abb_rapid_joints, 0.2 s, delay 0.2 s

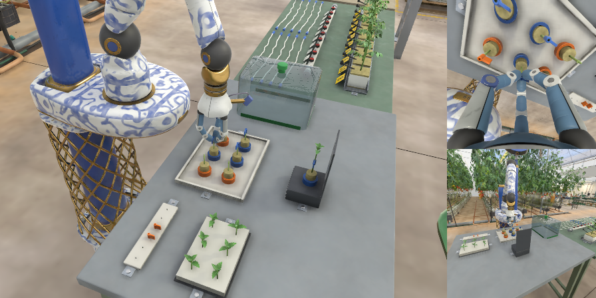R joints -15 19 -22 136 14 27 67, 369 -28 85, -1 -1 -100, 9 -100 1, 3, tips 0 -9 146, 8 5 147, -9 5 146. Torso joints 589. Base. Camera 726 -745 719, -32 69 -65, 90 43 3
MoveAbsJ [-15.1,18.7,-21.8,136.1,14.1,27.5,66.6], vmax, fine, tool0;
g_MoveTo 3.3;
Set_thumb [0.0,-8.9,146.2];
Set_index [8.0,5.2,146.6];
Set_middle [-9.1,5.1,146.3];
Set_torso [589.4];
Set_base [0.0,0.0,0.0];

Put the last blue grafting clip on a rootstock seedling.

MoveAbsJ [-15.0,18.8,-21.8,136.2,14.2,27.4,66.5], vmax, fine, tool0;
g_MoveTo 12.3;
Set_thumb [0.0,-14.3,146.3];
Set_index [12.4,7.8,146.7];
Set_middle [-13.2,8.0,146.5];
Set_base [0.1,0.1,0.0];
